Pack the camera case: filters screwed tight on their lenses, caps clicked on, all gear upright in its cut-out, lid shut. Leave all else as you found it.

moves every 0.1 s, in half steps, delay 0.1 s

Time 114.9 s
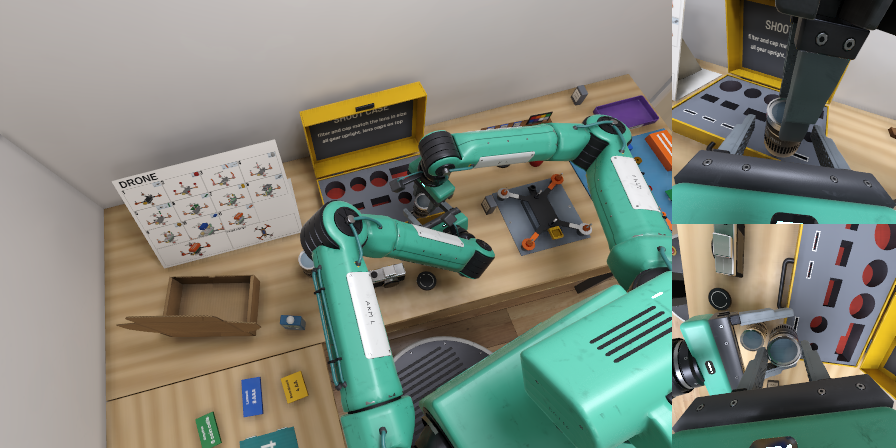C566 R538731365498600501444498583046e630694378 L537742368455535582588501548077e487668317

L501496494
L510490480
L521482461
L530476441e516502503
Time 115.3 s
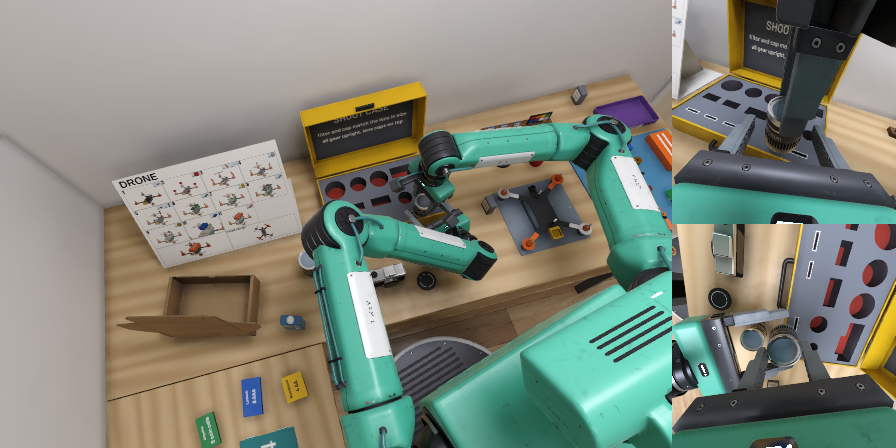C566 R538731366498600501444498583046e630694378 L538741366455535582588501548077e488668317

L535472432e516508503
L521478443498498499500e508504502
R501500498 L493488463495498496500e484492497
R514504509 L449498473483500490500e445454485
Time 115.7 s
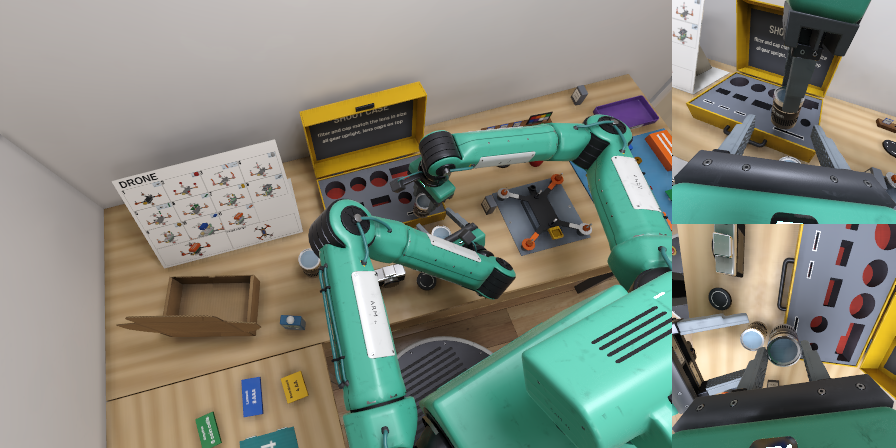C566 R539731365498600501444498583046e630694378 L544736354454536581587501549077e491668318

R529512523 L411504473467500482500e395442465
R553520543 L388508466449498473500
R573532560 L381512461435498464500
R585538568501500498500 L381510456425500457500
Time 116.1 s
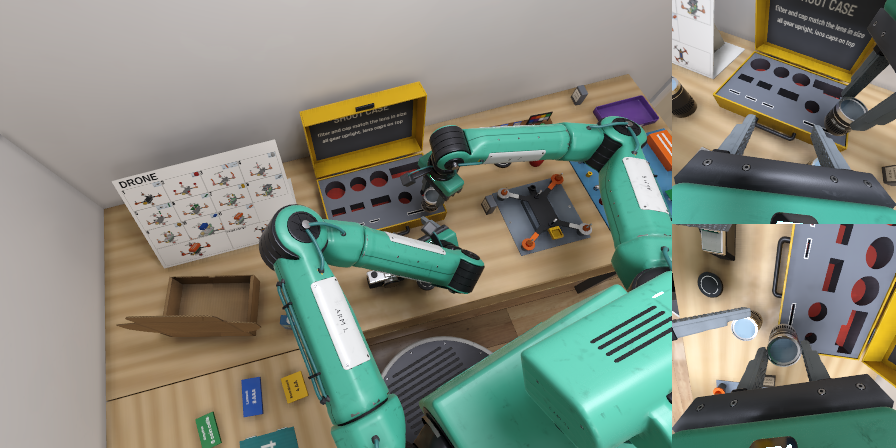C566 R547735373498600501444498583046e637695377 L525738348462564567587501549077e470659311

R589542569 L385508453422500454500e329492362
R585548568e574494476 L387504453426498456500e361514369
R579556562503500499500 L388502455434498462500
R561562549 L395498460450500469500
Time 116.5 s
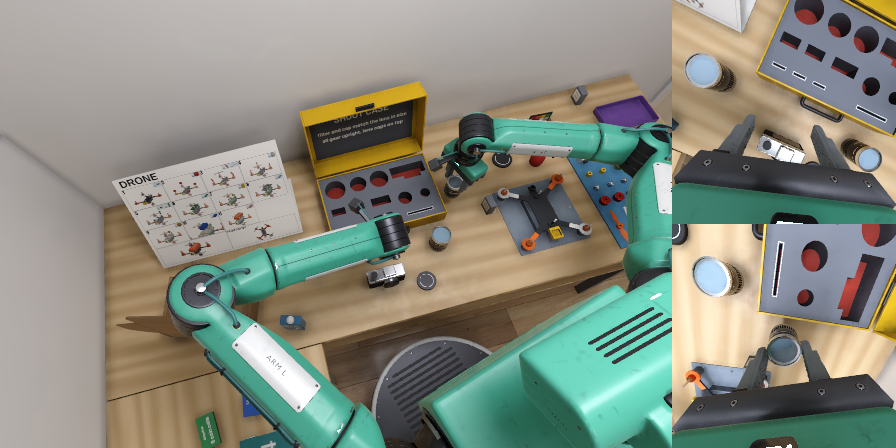C566 R565745388499600501444498583046e656695372 L501739339487597522587500549077e436656284

R541566531501500498500 L407498467466500479500
R520554514 L432498476481500489500
R505538503 L456498485
R501522498 L479498492497500501500
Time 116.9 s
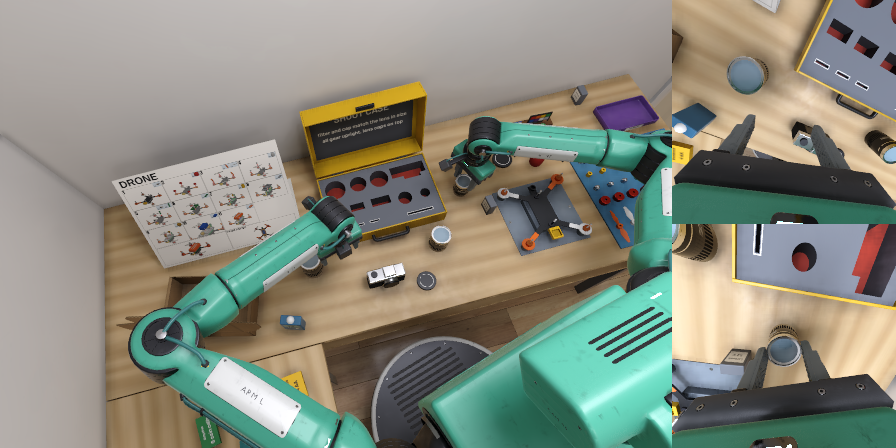C566 R572758394499600502444498583046e663697368 L484739333501600501587499549077e423659267

R501510498 L493498497
hold
R499500497
hold
hold
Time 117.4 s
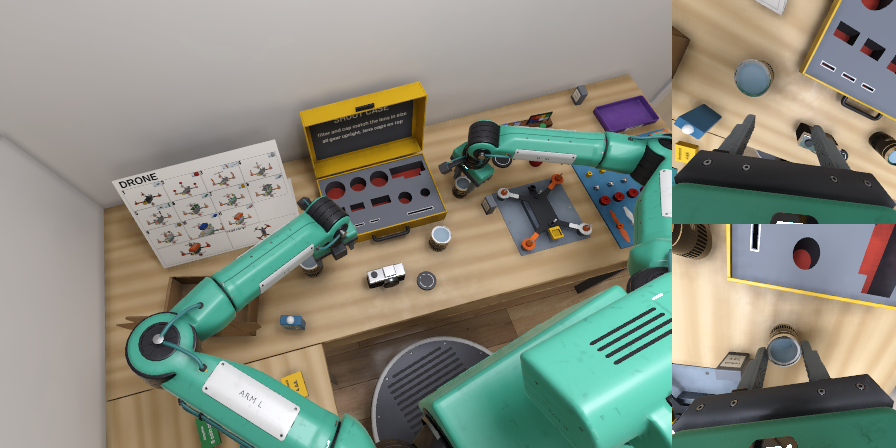C566 R572761394499600502444498583046e662698368 L483739333500600500587500549077e423659266

R499500497500500500514
hold
hold
hold
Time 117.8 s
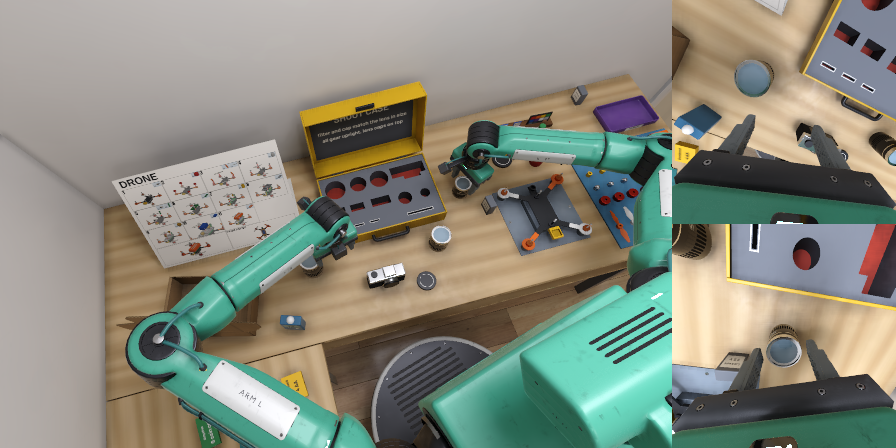C566 R572761394499600502444498583060e662698368 L482739333500600500587500549077e423659266

R501488498
R504472500
R523456511500494500507
R558448528500482500500
R588450547500464500500
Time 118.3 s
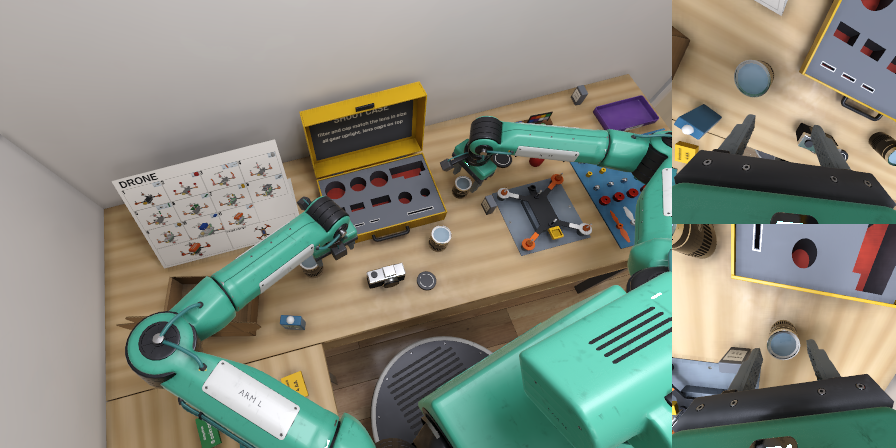C566 R574756395499600502443498582067e664696367 L482739333500600500587500549077e423659266

R606460556500444500500 L502498496
R614470559500426500500
R613474561501410498500
R611476560501398498500
